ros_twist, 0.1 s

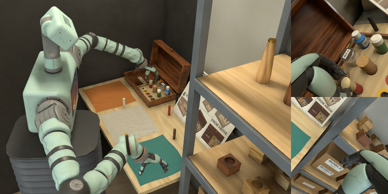R 401 -258 202, 0 0 -100, 99 17 0, 81, tips 13 -10 103, 18 89 104, 3 90 105. L 461 580 89, 0 -1 -100, -99 -14 0, 30, tips 13 -19 105, 18 -60 106, 3 -63 106. Base. Camera 313 -1149 1218, 5 81 -59, 100 -6 0

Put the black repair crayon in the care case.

right_twist: {linear: {x: -0.005, y: 0.001, z: 0.002}, angular: {x: 0.00, y: 0.00, z: 0.00}}
right_gripper: {position: 0.081}
right_thumb: {thumb_x: 0.000, thumb_y: 0.000, thumb_z: 0.000}
right_index: {index_x: 0.000, index_y: 0.000, index_z: 0.000}
right_middle: {middle_x: 0.000, middle_y: 0.000, middle_z: 0.000}
left_twist: {linear: {x: 0.053, y: -0.131, z: 0.070}, angular: {x: 0.00, y: 0.00, z: 0.00}}
left_gripper: {position: 0.031}
left_thumb: {thumb_x: 0.000, thumb_y: 0.000, thumb_z: 0.000}
left_index: {index_x: 0.000, index_y: 0.000, index_z: 0.000}
left_middle: {middle_x: 0.000, middle_y: 0.000, middle_z: 0.000}
cmd_vel: {linear: {x: 0.000, y: 0.000}, angular: {z: 0.00}}
